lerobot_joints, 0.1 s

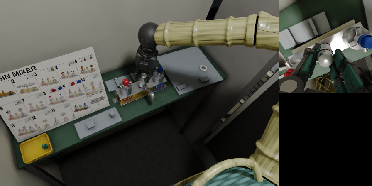R joints 150 22 39 109 -40 -64 81, 653 -81 123, 1 0 -100, -53 -85 0, 33. Torso joints 464. Base. Camera 147 155 832, 50 -23 -84, -29 -95 8
{"j1.pos": 150.1, "j2.pos": 22.0, "j3.pos": 38.5, "j4.pos": 109.4, "j5.pos": -39.6, "j6.pos": -63.5, "j7.pos": 80.8, "grip.pos": 29, "t1.pos": 464.4, "forward.pos": 0.0, "left.pos": 0.0, "turn_left.pos": 0.0}

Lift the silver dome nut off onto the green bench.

{"j1.pos": 146.1, "j2.pos": 26.3, "j3.pos": 44.5, "j4.pos": 109.4, "j5.pos": -44.6, "j6.pos": -67.5, "j7.pos": 57.8, "grip.pos": 20, "t1.pos": 465.5, "forward.pos": 0.0, "left.pos": 0.0, "turn_left.pos": 0.0}
